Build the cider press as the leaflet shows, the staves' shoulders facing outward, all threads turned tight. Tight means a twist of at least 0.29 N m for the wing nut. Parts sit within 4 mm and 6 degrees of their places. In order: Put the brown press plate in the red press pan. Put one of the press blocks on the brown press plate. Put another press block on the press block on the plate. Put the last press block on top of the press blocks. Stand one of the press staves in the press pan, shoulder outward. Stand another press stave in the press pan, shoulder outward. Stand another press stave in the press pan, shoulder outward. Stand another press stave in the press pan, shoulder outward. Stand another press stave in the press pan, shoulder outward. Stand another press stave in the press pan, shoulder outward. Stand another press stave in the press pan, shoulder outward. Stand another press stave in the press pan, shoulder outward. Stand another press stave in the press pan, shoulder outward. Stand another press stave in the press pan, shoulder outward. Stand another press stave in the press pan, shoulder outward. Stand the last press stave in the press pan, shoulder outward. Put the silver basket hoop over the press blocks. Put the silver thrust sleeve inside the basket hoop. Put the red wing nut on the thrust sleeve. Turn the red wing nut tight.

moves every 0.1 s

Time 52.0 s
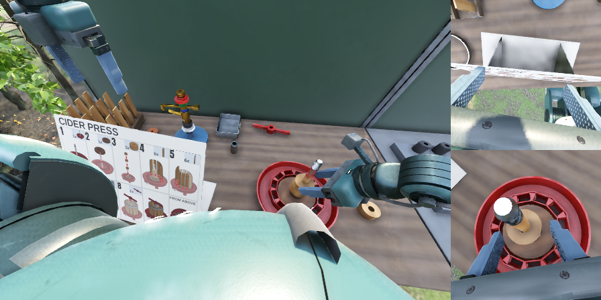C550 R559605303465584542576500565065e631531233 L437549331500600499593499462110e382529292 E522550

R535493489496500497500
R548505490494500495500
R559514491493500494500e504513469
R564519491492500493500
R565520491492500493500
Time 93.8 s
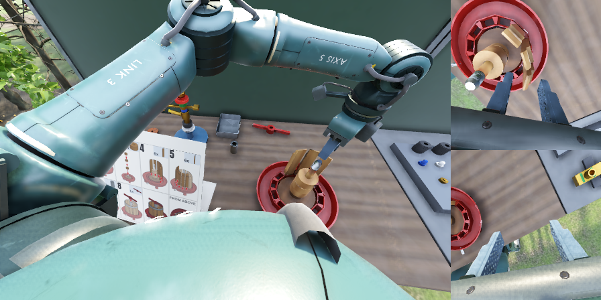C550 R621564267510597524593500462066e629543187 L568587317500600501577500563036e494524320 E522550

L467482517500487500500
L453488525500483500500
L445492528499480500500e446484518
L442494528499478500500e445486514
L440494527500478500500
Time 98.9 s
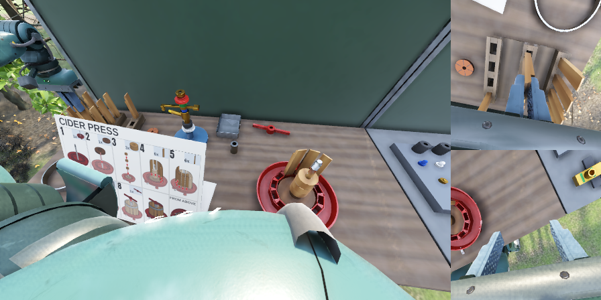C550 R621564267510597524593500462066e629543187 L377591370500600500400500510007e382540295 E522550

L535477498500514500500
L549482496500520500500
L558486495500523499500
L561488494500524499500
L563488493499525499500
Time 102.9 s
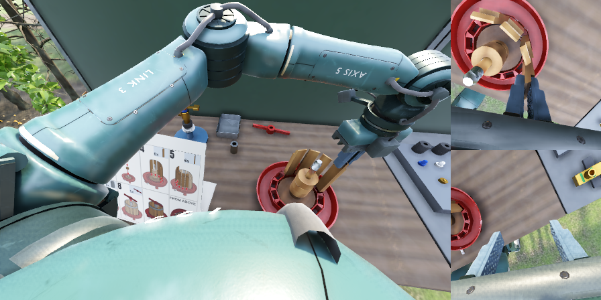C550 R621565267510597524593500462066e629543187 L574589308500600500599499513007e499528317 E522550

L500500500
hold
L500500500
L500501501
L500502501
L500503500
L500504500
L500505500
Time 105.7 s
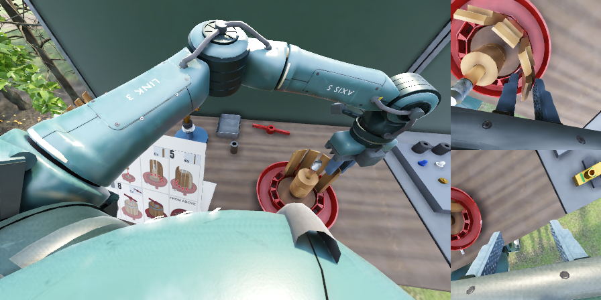C550 R621565267510597524593500462066e629543187 L574597308501600500599499513022e499532317 E522550

hold
hold
hold
hold
L500495500
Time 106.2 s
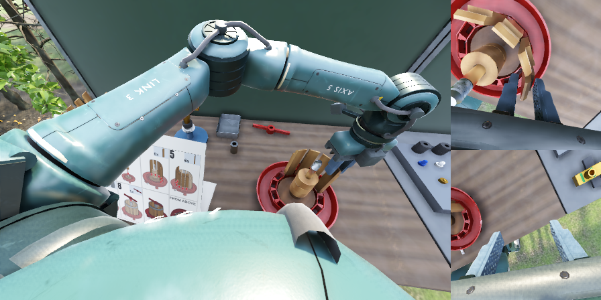C550 R621565267510597524593500462066e629543187 L574597308501600500599499513022e499532317 E522550

L499488500
L498478500
L495470502500498500514e494480500
L484467506500493500500
L472469510500488500500
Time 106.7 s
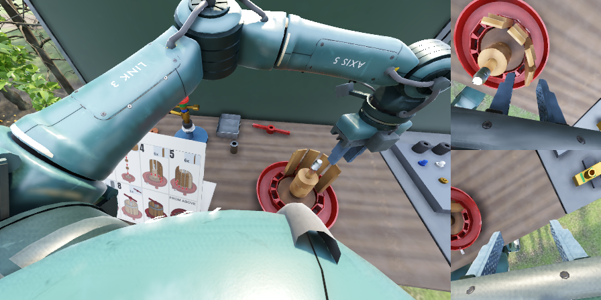C550 R621564267510597524593500462066e629543187 L570585309500600501598499518035e495524319 E522550

L458477516500482500500
L448486519499478500500
L443496521499476500500
L441502522500475501500
L440505522500474501500e442494511
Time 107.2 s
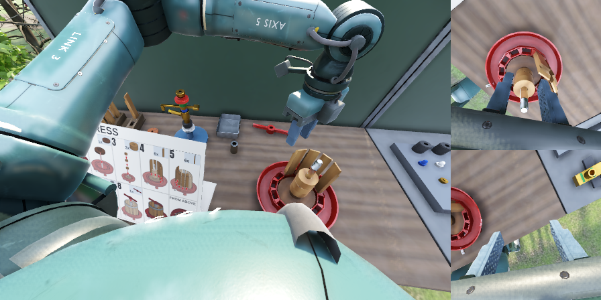C550 R621564267510597524593500462066e629543187 L542578320501600501583499556036e468517329 E522550

L441506521499474500500e442496506
L440505521499474500500e441499502
L440505522500475501500e442502498
L441505522500475501500e443504493
L440505522500475501500e443507489
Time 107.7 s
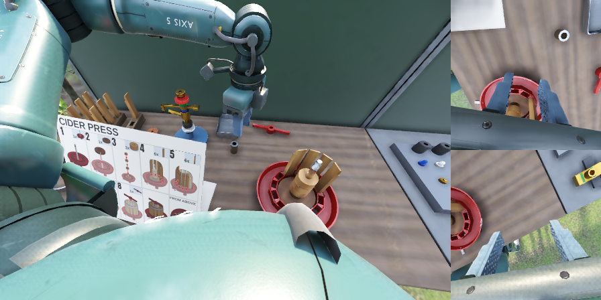C550 R621564267510597524593500462066e629543187 L510581332501600500547499588036e435516330 E522550

L440504522500475501500e445508485
L440504522500474500500e447510481
L440504522500474500500e451513478
L440504521500475501500e455515476
L441505522500475501500e460516475
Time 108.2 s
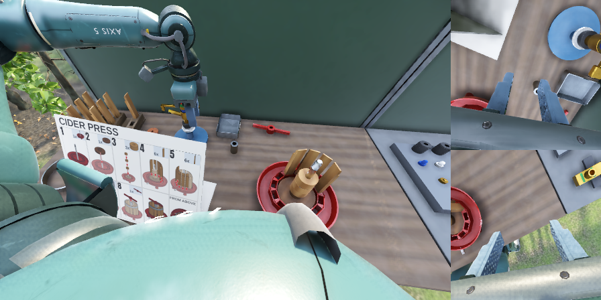C550 R621564267510597524593500462066e629543187 L477583344501600500500500600036e406523319 E522550

L440505522500475501500e464516474
L440504522500475501500
L441504522500475501500
L441504522500475501500
L440504522500475501500
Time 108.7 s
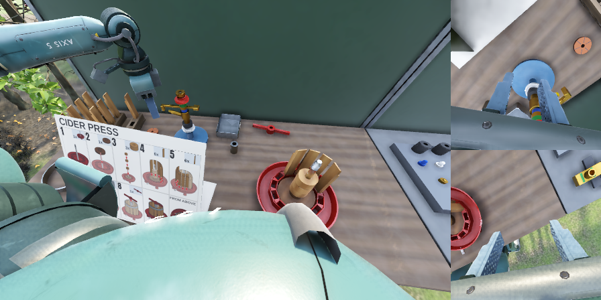C550 R621565267510597524593500462066e629543187 L444586356500600500454500589036e389533305 E522550

L440504522500475500500
L440504522501474500500
L441504522501475501500
L442504522500475501500
L442504522500475501500
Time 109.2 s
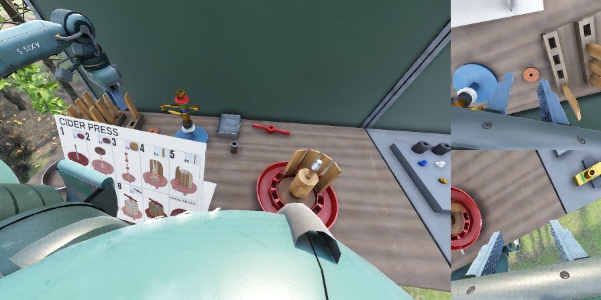C550 R621565267510597524593500462066e629543187 L412588369501600500417501556036e384538299 E522550

L440504522500475501500
L442504522500475501500e509492511
L444505522501476501500
L453507519501480501500
L465512514501485501500
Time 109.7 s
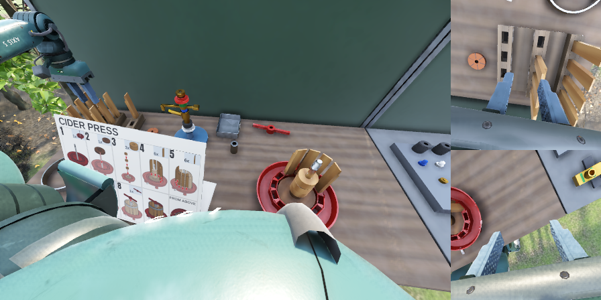C550 R621564267510597524593500462066e629543187 L381591380501600499401501514036e389535305 E522550

L480512510501492501500
L493510505500497501500
L499505502
hold
L500500501
hold
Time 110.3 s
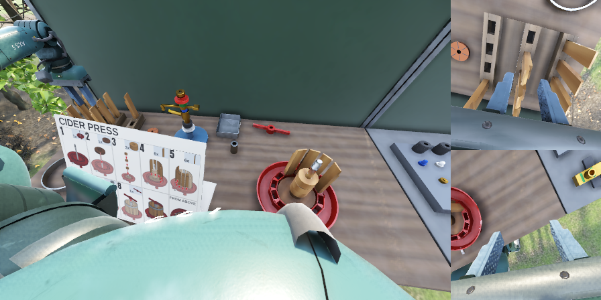C550 R621564267510597524593500462066e629543187 L375595382500600499400500506036e392536309 E522550

hold
L501506500
L501512500
L500517501
L500520501500500500484
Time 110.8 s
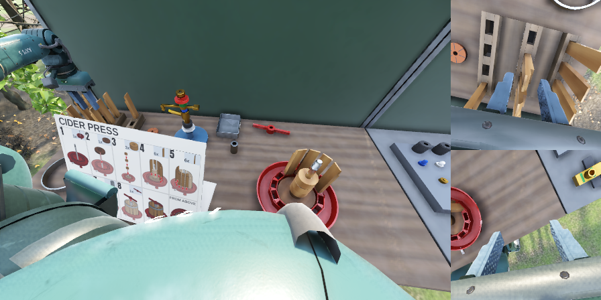C550 R621564267510597524593500462066e629543187 L376601383500600499400500506036e393537310 E522550

L500517500
L500511500501500500466
L500505500
hold
hold
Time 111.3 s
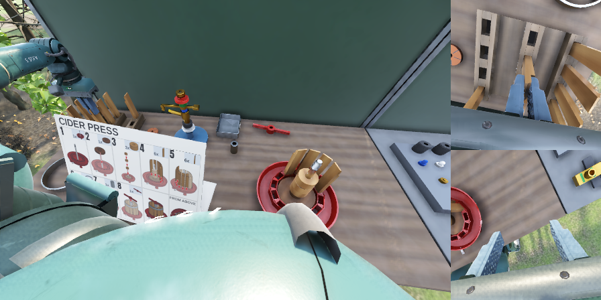C550 R621564267510597524593500462066e629543187 L375605382499600500400499506007e393539310 E522550

L500499500
L500494500
L500488500
L501478500
L502469500
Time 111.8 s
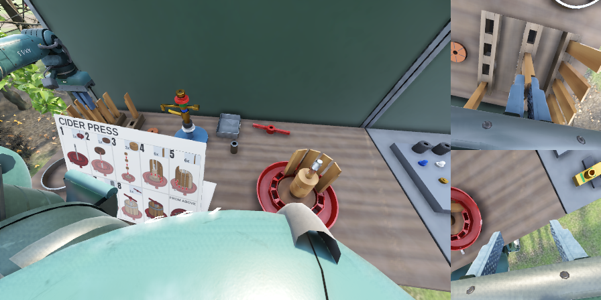C550 R621564267510597524593500462066e629543187 L376598382500600500400500506007e392537309 E522550

L509467497499504500500
L518470492499510500500
L534476486500517499500
L547481481500523499500
L555484478500527500500
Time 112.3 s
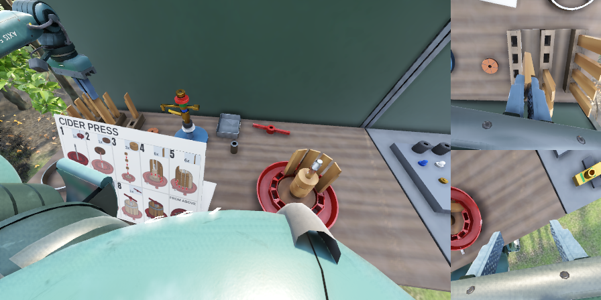C550 R621564267510597524593500462066e629543187 L392584375499600501406499535007e386536301 E522550

L559486476499529500500
L560486475499530499500
L560486476499530499500e500496498
L560486476499530499500e503492504
L561486476499530499500e506490508
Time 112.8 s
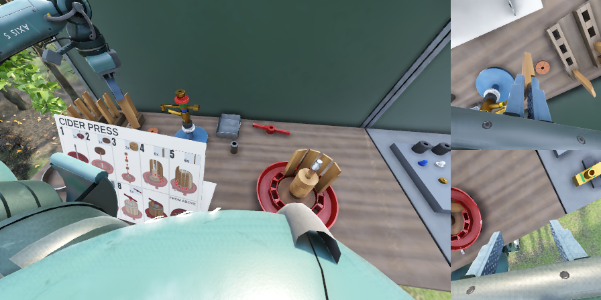C550 R621564267510597524593500462066e629543187 L424576362499600501439499579007e385535299 E522550

L562487475499531499500e510487513
L561486475499531500500e513482515
L560486476499530499500
L561486476499530499500
L562486475499530500500
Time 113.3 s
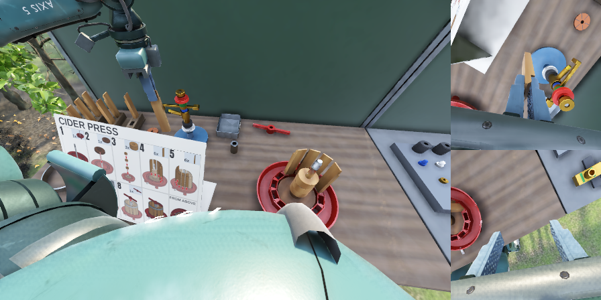C550 R621564267510597524593500462066e629543187 L457568348499600501493499600007e393526307 E522550

L561487476499529500500
L561487476499530499500e535474523
L560487475499530499500e540475522
L561486475499530499500e545476521
L561486475499530499500e549479519
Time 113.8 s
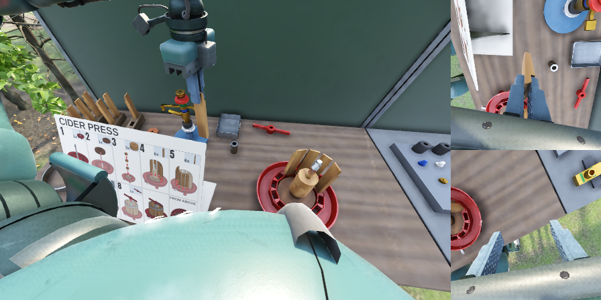C550 R621564267510597524593500462066e629543187 L490561334499600501547500588007e413513319 E522550

L561486476499530500500e553481516
L560486476499530500500e555484513
L560486476499529499500e557486509
L560486475500529499500e558489505
L560486475500530499500e560491500
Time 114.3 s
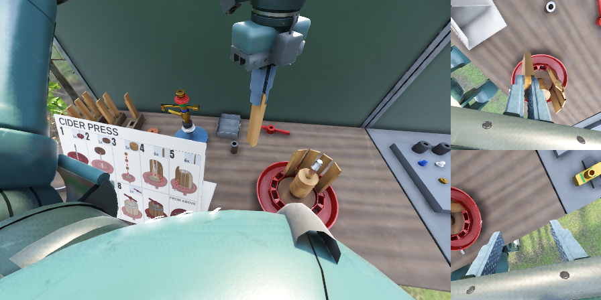C550 R621564267510597524593500462066e629543187 L522553320500600501587500549007e444504325 E522550

L560486476500530500500e560494496
L560486476500529500500e561497491
L559488476500529500500e560499486
L558493476500529499500e558503482
L558500476500529499500e558508479
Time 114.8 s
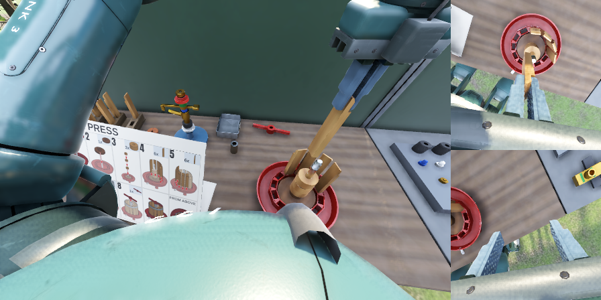C550 R621564267510597524593500462066e629543187 L555547307500600500600500495007e478502319 E522550

L555513478500527500500e554514478
L548524481500524500500
L533539488500517499500
L518550494500510499500
L507558499500505499500
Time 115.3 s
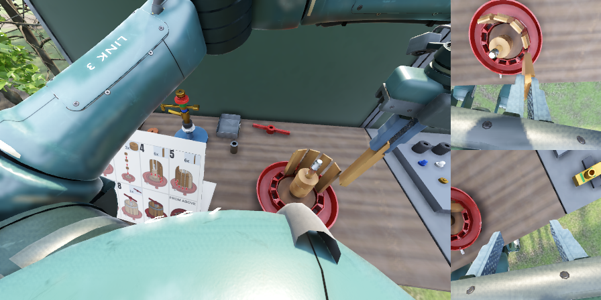C550 R621564267510597524593500462066e629543187 L573566299500600500592500462007e499513311 E522550

L501559500
L498552501
L497541501
L498526501
L499514501
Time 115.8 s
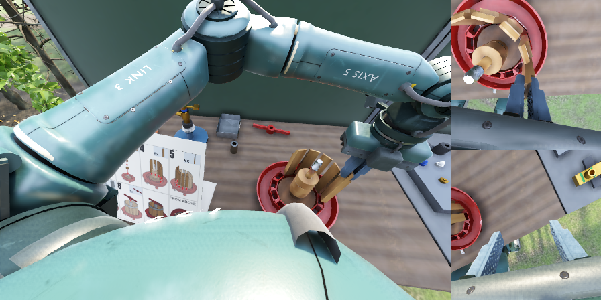C550 R621564267510597524593500462066e629543187 L573588299501600500592499462007e499525316 E522550

L499505500
hold
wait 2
L500501500
L501502500
L501504500
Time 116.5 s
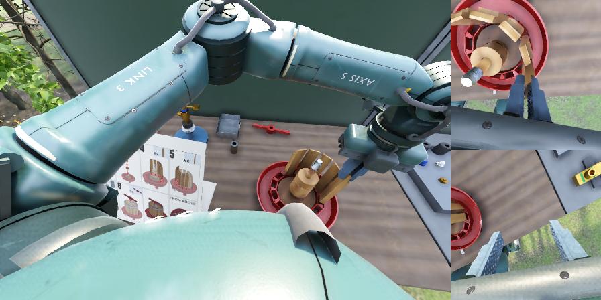C550 R621564267510597524593500462066e629543187 L573590299501600500592499462007e499526316 E522550

L500505500
L500505500
L500505500
L500506500
L500506500
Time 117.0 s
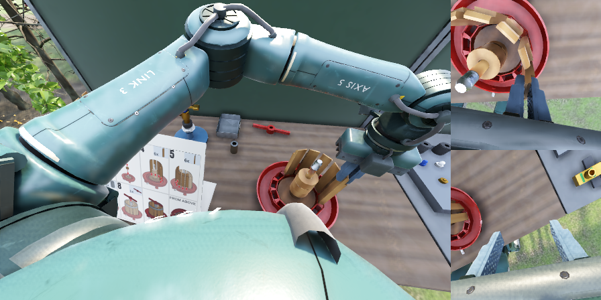C550 R621564267510597524593500462066e629543187 L573593299501600500592499462007e500528316 E522550

L500505500
L500505500
L500506500e501499499
L500506499
L500505499
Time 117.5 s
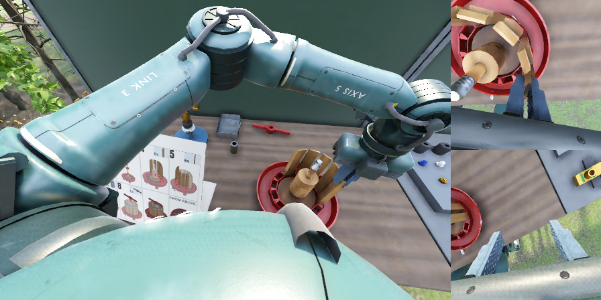C550 R621564267510597524593500462066e629543187 L573596299501600500592499462007e500528316 E522550

L500505500
L500504501500500500515
L500502500
hold
L500500500
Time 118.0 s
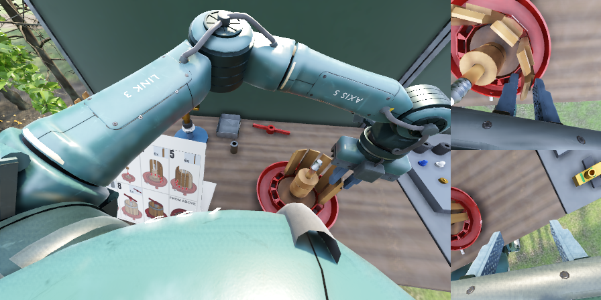C550 R621564267510597524593500462066e629543187 L573598299501600500592500462022e500529316 E522550

hold
hold
L500494500
L499487500500500500514
L498477501
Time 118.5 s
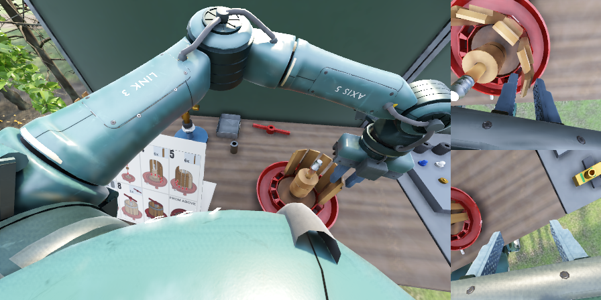C550 R621564267510597524593500462066e629543187 L573595299501600500592499462028e500528316 E522550

L495469503
L486465509500498500500
L474466516500497500500
L461474524500496501500
L452484529500496501500
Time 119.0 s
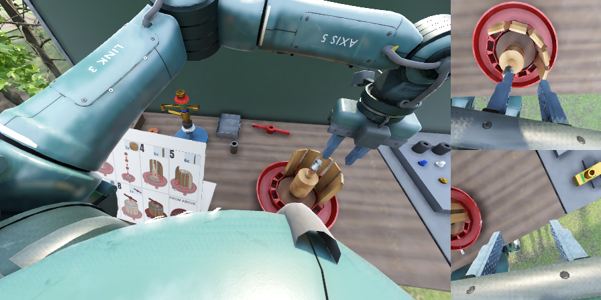C550 R621564267510597524593500462066e629543187 L561578306500600500594500465036e488518322 E522550

L447492531500495500500
L445496532500495500500e442495518
L444498533500495501500e442497513
L443498534500495501500e442500509
L444499533500495501500e443503505
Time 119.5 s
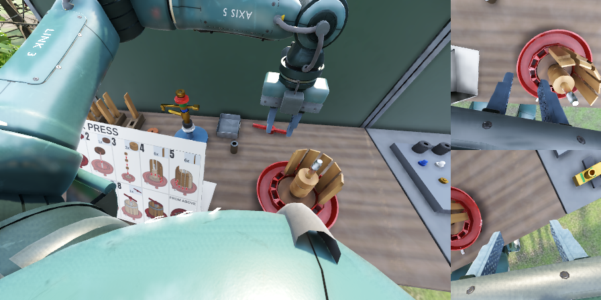C550 R621564267510597524593500462066e629543187 L532575324501600500597499474036e456516331 E522550

L444499534500494501500e444504500
L444498533500494501500e446505496
L445497533500495501500e449508493
L444498533500495500500e451508489
L443499533500495501500e456508487
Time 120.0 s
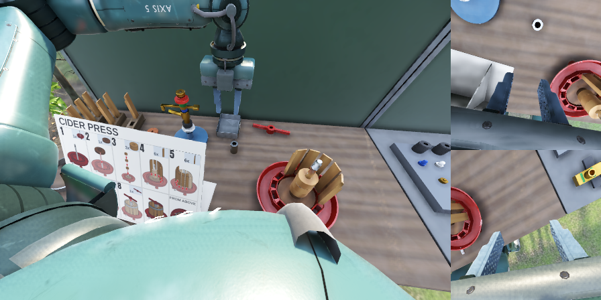C550 R621564267510597524593500462066e629543187 L501574343501600500599499484036e426520328 E522550

L445498533500495501500e460510486
L445497533500494501500e465509485
L444498533500494501500e470508485
L444498533500495500500e473508485
L444499533500495500500
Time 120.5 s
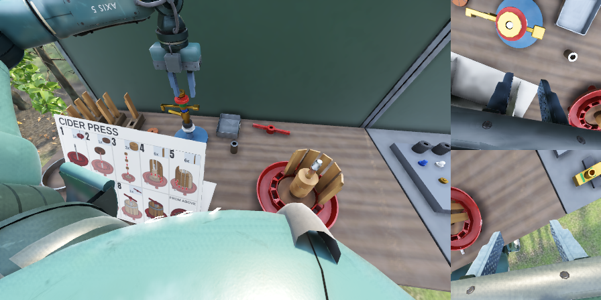C550 R621564267510597524593500462066e629543187 L470573361501600500600499494036e407525320 E522550

L445501533500495501500
L445507533500495501500
L447513531500495501500
L448519531501495501500
L450524530501495501500e498506500
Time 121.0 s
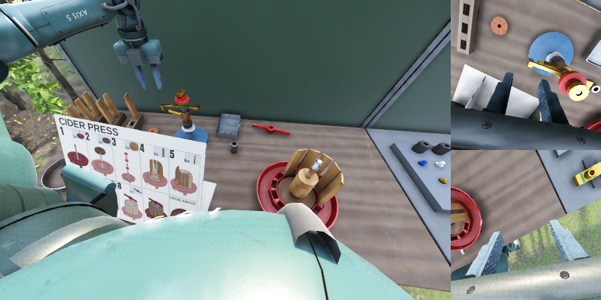C550 R621564267510597524593500462066e629543187 L440578379500600500600500504036e400531316 E522550

L452526529500495500500
L457523527500496500500
L467519520501497501500
L480512513501498501500
L491505507
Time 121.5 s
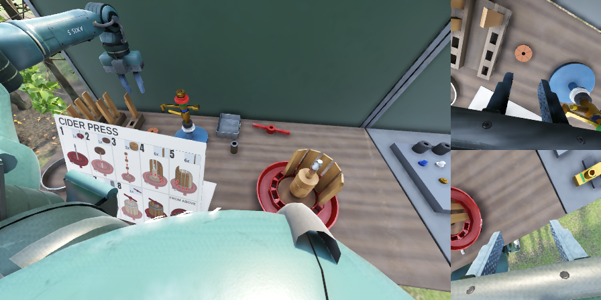C550 R621564267510597524593500462066e629543187 L420589391500600500599500511036e402534318 E522550

hold
hold
hold
L500500500
hold
B499501500
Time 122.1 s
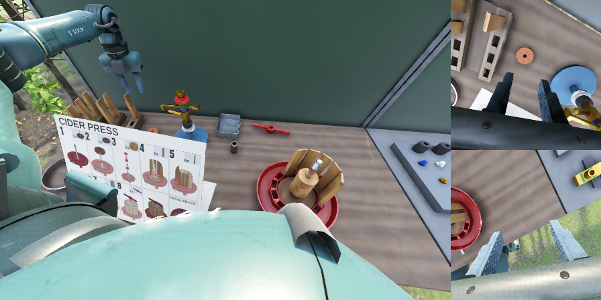C550 R621564267510597524593500462066e629543187 L419589392500600500599500511036e403534319 E522550

B498504498
B496509497
B494513495
B492517493
B490522492
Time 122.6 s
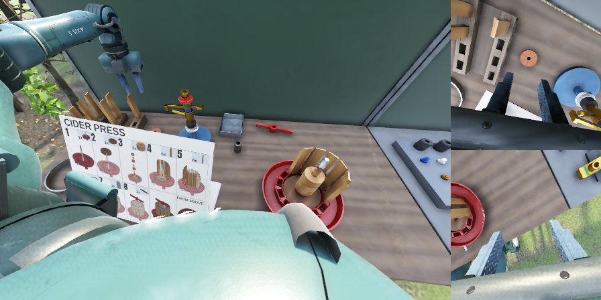C550 R621564267510597524593500462066e630543187 L419589392500600500599500511036e403534318 E522550

B489526491
B488529490
B486531488
B485533487
B484535487
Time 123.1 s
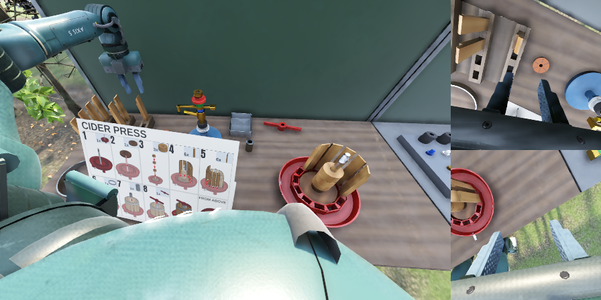C550 R621564267510597524593500462066e631543188 L419589392500600500599500511036e404534318 E522550

B484537487
B484537486
B484537486
B484536486
B484536487
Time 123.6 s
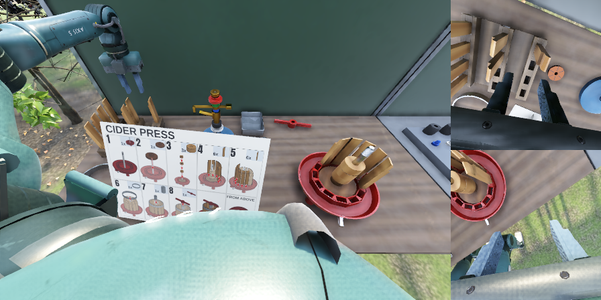C550 R621564267510597524593500462066e631543187 L419589392500600500599500511036e404534318 E522550

B485534488
B486532488
B487529489
B489526490
B490522492
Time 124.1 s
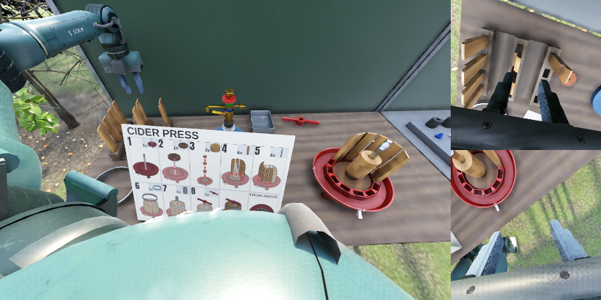C550 R621564267510597524593500462066e630543187 L419589392500600500599500511036e404534318 E522550

B492518493
B494514495
B496510496
B497506498
hold
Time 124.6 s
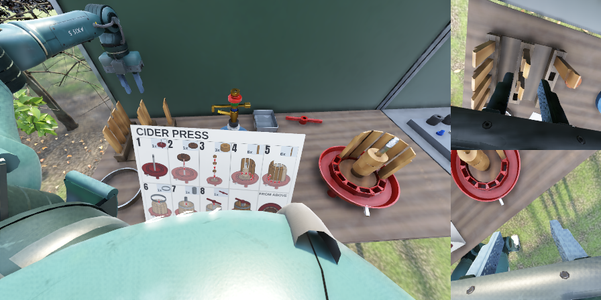C550 R621564267510597524593500462066e629543187 L419589392500600500599500511036e403534319 E522550

hold
hold
hold
hold
L500506500
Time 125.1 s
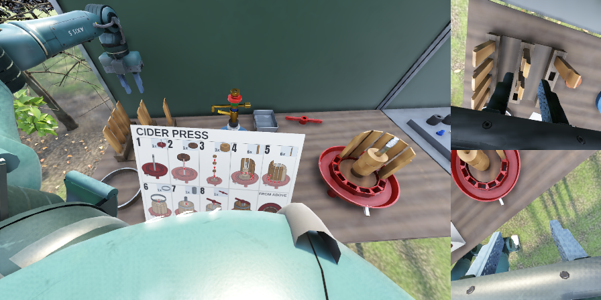C550 R621564267510597524593500462066e629543187 L419589392500600500599500511036e403534319 E522550

L501513500
L501520500
L500524500
L500525500
L500522500500500500484
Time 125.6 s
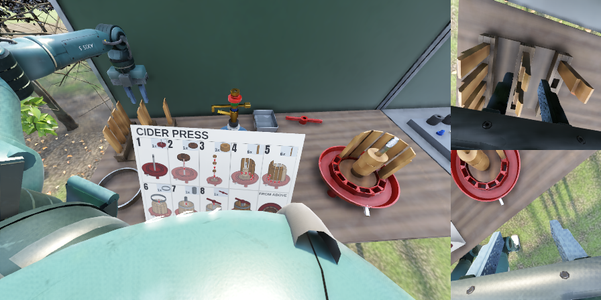C550 R621564267510597524593500462066e629543187 L420601392500600500599500511036e403537319 E522550

L500516500
L500511500500500500468
hold
L500501500
L500500500
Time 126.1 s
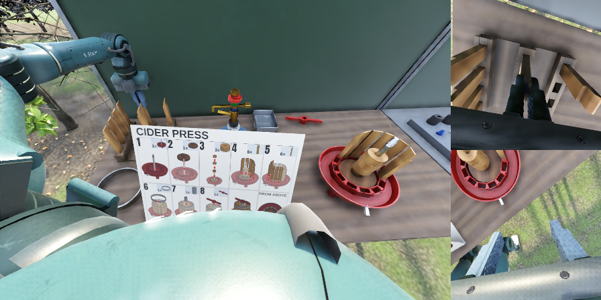C550 R621564267510597524593500462066e629543187 L419605392500600500599500511007e403539319 E522550

L500499500
L500495500
L500488500
L500478500
L500469500
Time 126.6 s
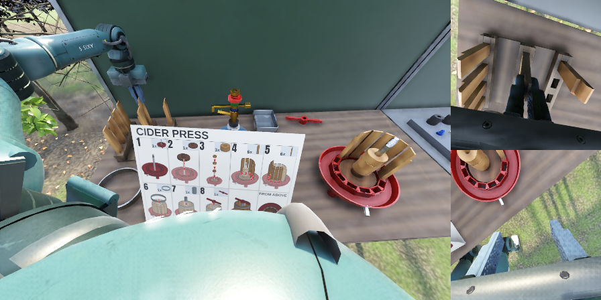C550 R621564267510597524593500462066e629543187 L419598392500600500599500511007e403538319 E522550

L502463500
L505458499
L508453497
L513448495e504480499
L521450491e505478499
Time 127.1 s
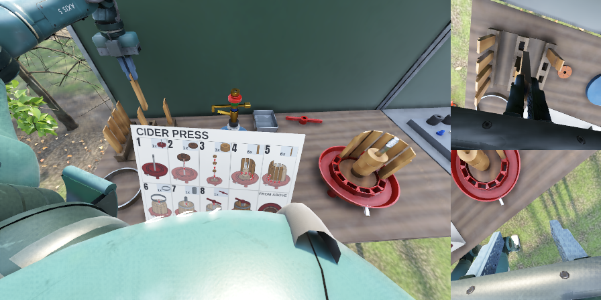C550 R621564267510597524593500462066e629543187 L424573390500600500599500511007e403530318 E522550

L529458488e505483499
L539470483500500500500
L549481480
L554488478500502499500
L556490476500505499500
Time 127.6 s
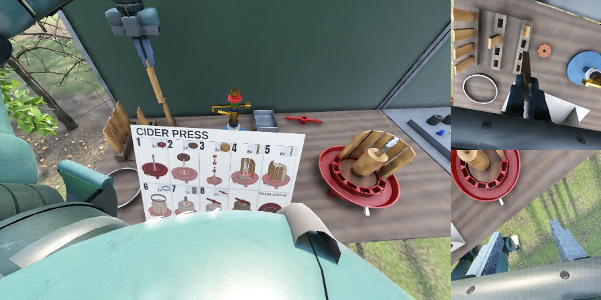C550 R621564267510597524593500462066e629543187 L449560379500600500600500509007e406523319 E522550

L557490475500509500500
L556490476500512500500e519489509
L556489477499514499500e523486509
L556489477499515499500
L557489476500515500500
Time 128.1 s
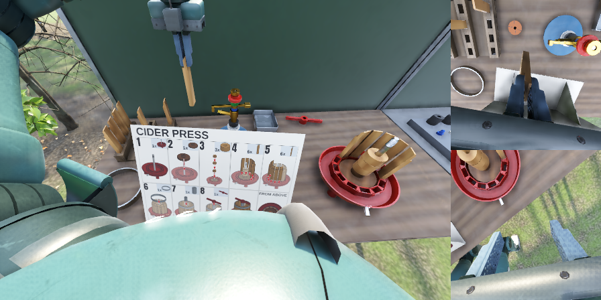C550 R621564267510597524593500462066e629543187 L480554366500600500599500484007e418517324 E522550

L556490476500515500500
L556490476500515499500
L556489476500515499500e539487507
L555489477500514500500e542486504
L556488476500514500500e545488502
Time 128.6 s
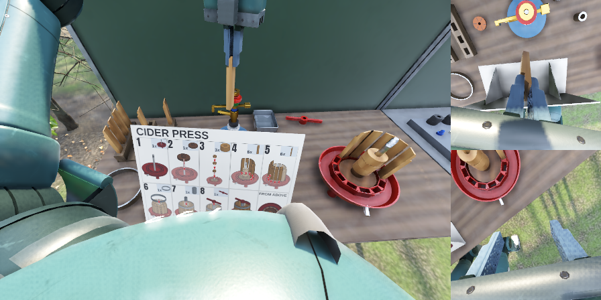C550 R621564267510597524593500462066e629543187 L510548352499600500590501457007e438511328 E522550

L557489476500515500500e548490500
L556489476500515499500e549491497
L553490477500514499500e548493493
L549491479500513500500e547495490
L537493484500510500500e536497491
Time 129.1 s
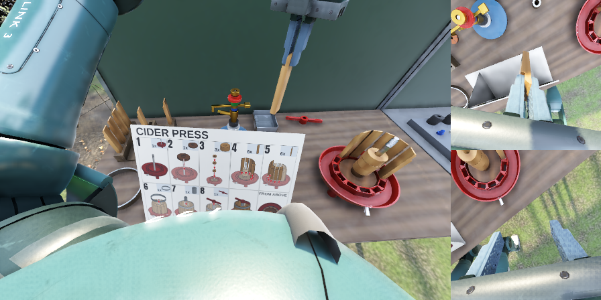C550 R621564267510597524593500462066e629543187 L539542339499600500576501435007e465506325 E522550

L524495490500507499500e522497493
L511498496e510499497
hold
hold
hold
B501498500
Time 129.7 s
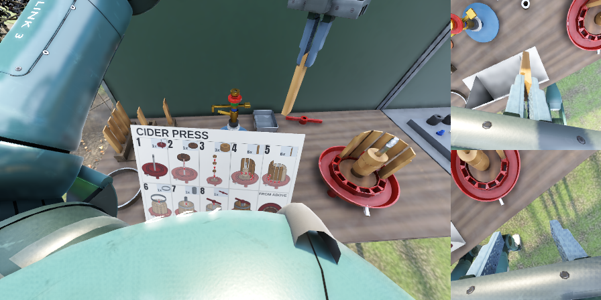C550 R621564267510597524593500462066e629543187 L543542338500600500573500432007e471506323 E522550

B502495500
B505490500
B508484500
B510478500
L501500500500500501500 B512474501
